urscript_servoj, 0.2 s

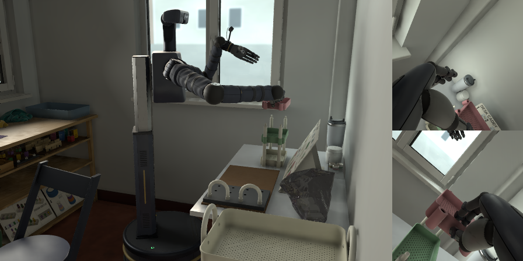R joints 61 64 -64 84 -32 52 98, 576 -243 345, 24 55 -80, 25 76 59, 0, tips 18 44 121, 21 59 123, 4 58 122, -10 40 66, -21 39 60. L joints 63 39 -25 125 54 -87 121, 540 116 583, 38 -86 -33, -84 -47 25, 96, tips 15 12 123, 21 -106 124, 4 -106 125, -13 -107 122, -28 -104 102. Torso joints 765. Base. Camera -30 -2039 690, 11 96 -25, 99 -11 0
servoj([1.0695, 1.1096, -1.1237, 1.4725, -0.5545, 0.9156, 1.7118]) # right
rq_move(255) # right
set_thumb([0.018, 0.044, 0.121]) # right
set_index([0.021, 0.059, 0.123]) # right
set_middle([0.004, 0.058, 0.122]) # right
set_ring([-0.010, 0.040, 0.066]) # right
set_little([-0.021, 0.039, 0.060]) # right
servoj([1.0972, 0.6840, -0.4377, 2.1875, 0.9397, -1.5219, 2.1099]) # left
rq_move(0) # left
set_thumb([0.015, 0.012, 0.123]) # left
set_index([0.021, -0.106, 0.124]) # left
set_middle([0.004, -0.106, 0.125]) # left
set_ring([-0.013, -0.107, 0.122]) # left
set_little([-0.028, -0.104, 0.102]) # left
set_torso([0.765])
set_base([0.000, 0.000, 0.0000])

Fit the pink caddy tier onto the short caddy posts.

servoj([1.0188, 1.0686, -1.1191, 1.4119, -0.5335, 0.9382, 1.6342]) # right
set_thumb([0.020, 0.065, 0.110]) # right
set_index([0.021, 0.047, 0.118]) # right
set_middle([0.005, 0.049, 0.117]) # right
servoj([1.0968, 0.6843, -0.4367, 2.1890, 0.9408, -1.5219, 2.1102]) # left
set_base([0.000, 0.000, -0.0003])
